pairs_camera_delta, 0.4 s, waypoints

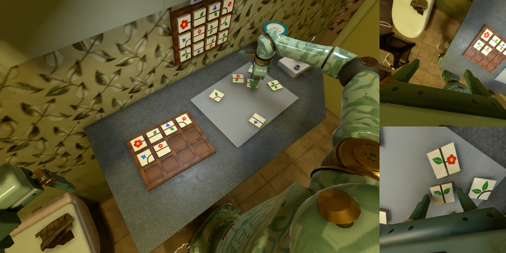R 295 -209 854, 2 47 88, 19 -87 46, 66. L -274 155 330, 1 48 88, 67 -65 35, 110. Base. Camera 682, -1 -48 -88

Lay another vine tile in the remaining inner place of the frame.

R: position x=+0 y=+3 z=+5 grip=-11 | L: position x=+0 y=+0 z=+0 | base forward=+0 left=+0 turn_left=+0.0
